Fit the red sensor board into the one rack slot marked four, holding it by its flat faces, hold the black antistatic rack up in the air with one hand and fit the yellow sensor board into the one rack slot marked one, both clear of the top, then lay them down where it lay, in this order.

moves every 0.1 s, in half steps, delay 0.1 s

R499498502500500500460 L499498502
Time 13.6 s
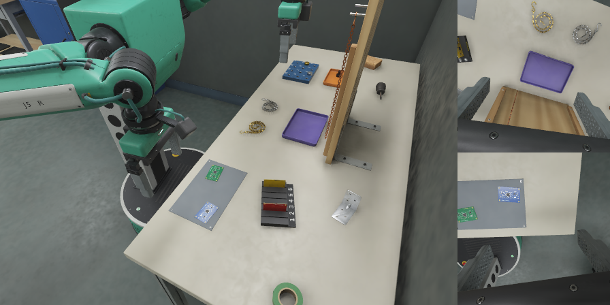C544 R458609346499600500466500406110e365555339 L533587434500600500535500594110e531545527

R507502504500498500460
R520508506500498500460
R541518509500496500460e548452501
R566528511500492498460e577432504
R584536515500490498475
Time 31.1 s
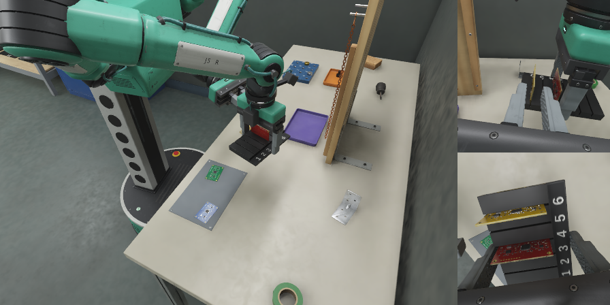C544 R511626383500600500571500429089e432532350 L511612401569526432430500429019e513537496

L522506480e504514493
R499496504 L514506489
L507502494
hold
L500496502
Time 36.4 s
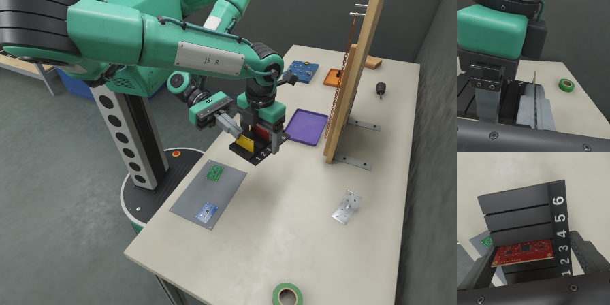C544 R511626383500600500571500429089e432532350 L498613378568524431429497430000e506549480

hold
hold
L499500502502500500500
L498502500504500499500
L498504500504500499500
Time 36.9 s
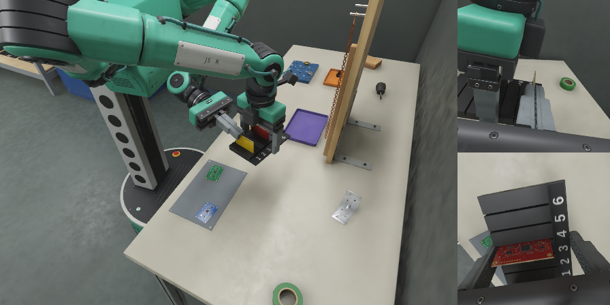C544 R511626383500600500571500429089e432532350 L498613378568525431429499429000e506549480

Le506516499
L499500502502500500500
L499498504500500500520
hold
hold
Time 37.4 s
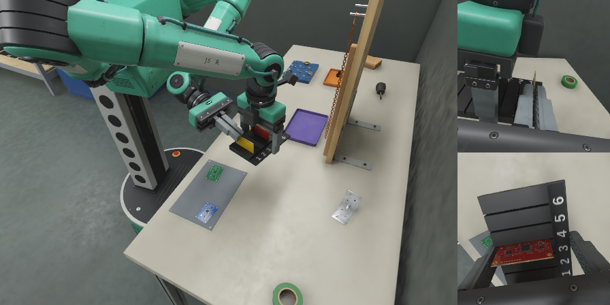C544 R511626383500600500571500429089e432532350 L498614378568526432429500429015e507550480

L499498502
hold
hold
L494496508
L487494513
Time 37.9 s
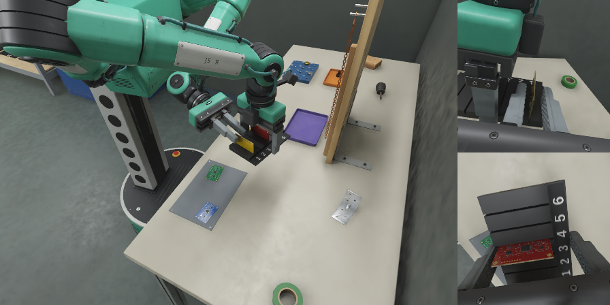C544 R511626383500600500571500429089e432532350 L498614378568526432429500429020e507550480

L475488526
L464484537
R500502498500496500500 L452478550
R504508493500492500500 L446474556500500500540e491476504
R508518484500484500500 L446472556500500500540e486472503
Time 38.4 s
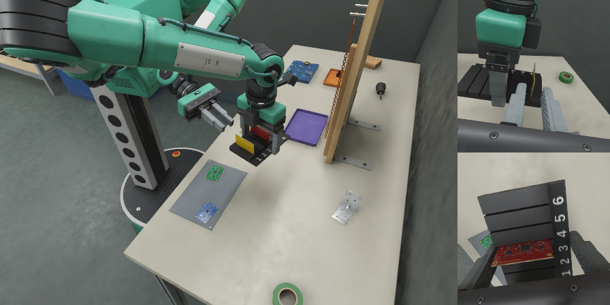C544 R511626383500600500572500431089e432532350 L489610387568526431429500430020e507547481

R512526474500476500500 L450470551500498498540e488476503
R515536468500470500500 L462474538500498500540
R518542463498468500500 L477482524500500500540
R518544463498466500500 L489490513500500500523
R518544463500464500500
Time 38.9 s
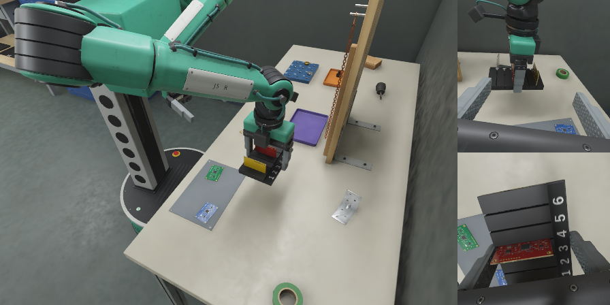C544 R515636374499600500587501451089e435539348 L479605397568526432429500429110e505542482

R518542463500466500500
R518544463498468500500
R517546469498470499500
R514548474500474498500
R508548482500482500500
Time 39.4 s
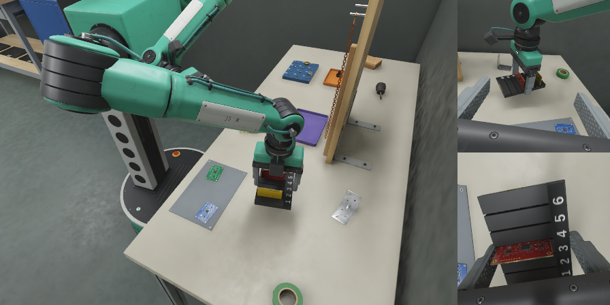C544 R520649365499600500598501479089e440549345 L479605397568526432429500429110e504541482

R505548486498488500500
R504544493498492500500e527518508
R503536495500494500500e528504514
R502524500e524498515
R499516502e519498512
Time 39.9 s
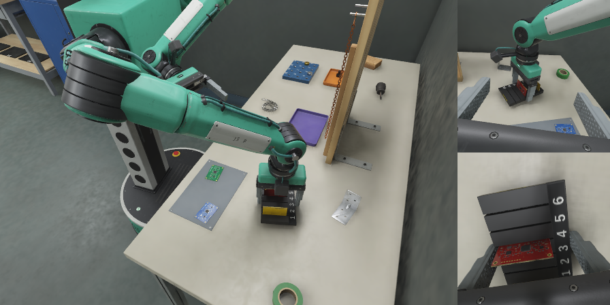C544 R522662361498600500599502489089e446554346 L479605397568526432429500429110e504541482

R498508500e512500507
R499502502e509502504
R499500502e507504503
hold
hold
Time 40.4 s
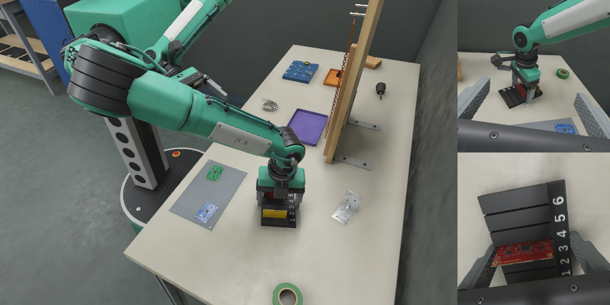C544 R522664361499600500599501489089e448553348 L479605397568526432429500429110e504541482

R499500502500500500520
hold
hold
hold
R498496500
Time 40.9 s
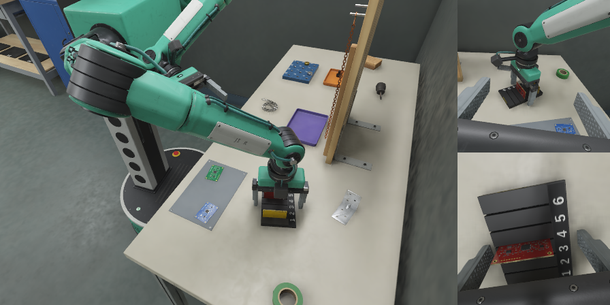C544 R522664361499600500599501489109e448554348 L479605397568526432429500429110e504541482

R499490502
R499478502
R499462502
R499446502
R497432503
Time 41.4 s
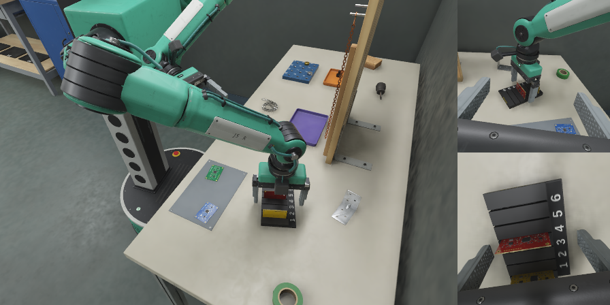C544 R522659361499600500599501488109e446552348 L479605397568526432429500429110e504541482

R499424502
R499424502
R499436502
R499456502
R499474502
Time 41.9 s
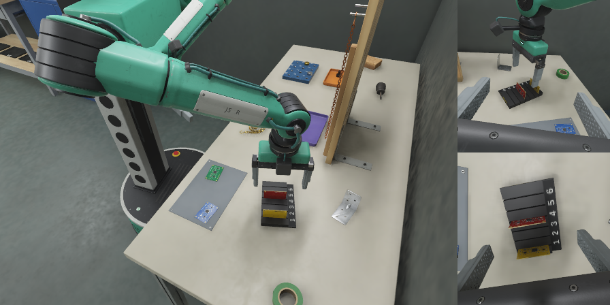C544 R522641361499600500599501489109e440544348 L479605397568526432429500429110e504541482

hold
hold
hold
hold
hold
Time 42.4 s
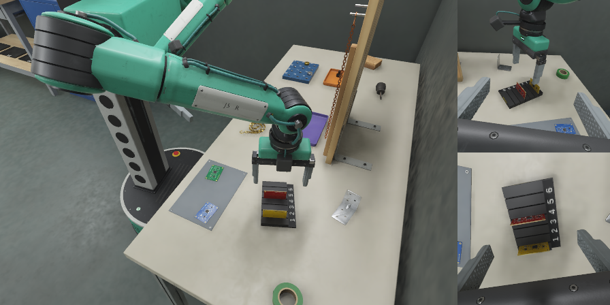C544 R522639361498600500599502488109e440543348 L479605397568526432429500429110e504541482

hold
hold
hold
hold
hold
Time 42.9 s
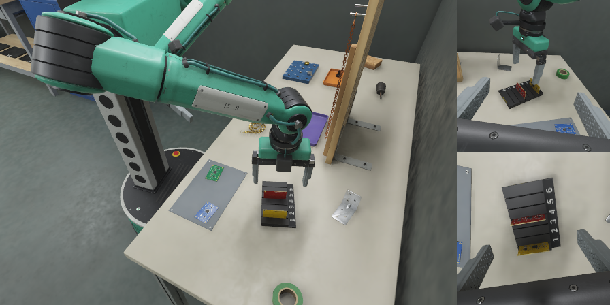C544 R522639361498600500599502488109e440543348 L479605397568526432429500429110e504541482

done
